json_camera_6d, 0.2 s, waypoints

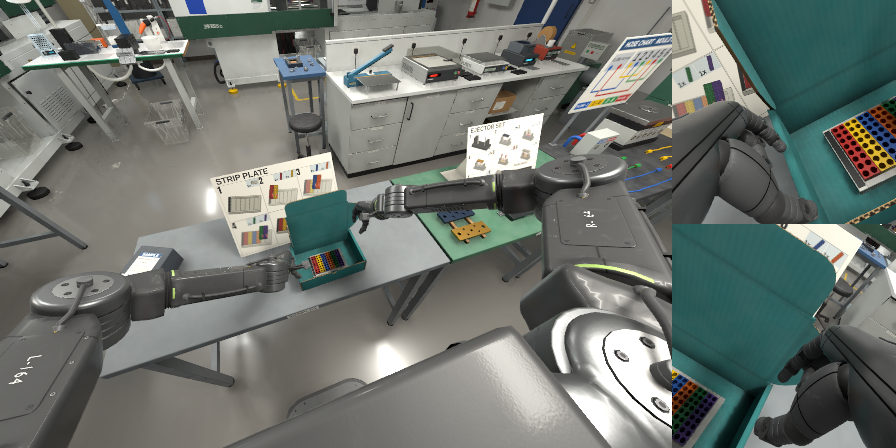R 69 2 717, -21 70 69, -35 -71 61, 24, tips 13 13 105, 13 62 106, 5 37 63, -8 34 56, -18 32 51. L -130 143 730, 28 54 79, 39 69 -61, 34, tips 13 -7 105, 12 -70 105, 5 -36 62, -8 -33 56, -18 -33 50. Base. Head -19 50. Camera 729, 0 -64 -77
{"right": {"position": [0.069, 0.002, 0.717], "rotation": [-0.913, 0.112, -0.393, -0.350, -0.710, 0.611], "gripper": 0.024, "thumb": [0.013, 0.013, 0.105], "index": [0.013, 0.062, 0.106], "middle": [0.005, 0.037, 0.063], "ring": [-0.008, 0.034, 0.056], "little": [-0.018, 0.032, 0.051]}, "left": {"position": [-0.130, 0.143, 0.730], "rotation": [0.878, -0.478, 0.011, 0.385, 0.693, -0.609], "gripper": 0.034, "thumb": [0.013, -0.007, 0.105], "index": [0.012, -0.070, 0.105], "middle": [0.005, -0.036, 0.062], "ring": [-0.008, -0.033, 0.056], "little": [-0.018, -0.033, 0.050]}, "base": [0.000, 0.000, 0.000], "head": [-0.332, 0.874]}

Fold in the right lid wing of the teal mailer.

{"right": {"position": [0.110, -0.058, 0.733], "rotation": [-0.883, 0.035, -0.468, -0.351, -0.712, 0.609], "gripper": 0.017, "thumb": [0.013, 0.018, 0.104], "index": [0.013, 0.052, 0.104], "middle": [0.005, 0.037, 0.062], "ring": [-0.008, 0.034, 0.055], "little": [-0.017, 0.032, 0.050]}, "left": {"position": [-0.130, 0.152, 0.739], "rotation": [0.878, -0.477, 0.019, 0.384, 0.683, -0.621], "gripper": 0.031, "thumb": [0.009, -0.009, 0.105], "index": [0.012, -0.070, 0.105], "middle": [0.005, -0.036, 0.062], "ring": [-0.008, -0.033, 0.056], "little": [-0.018, -0.033, 0.050]}, "base": [0.000, 0.000, -0.001], "head": [-0.331, 0.874]}
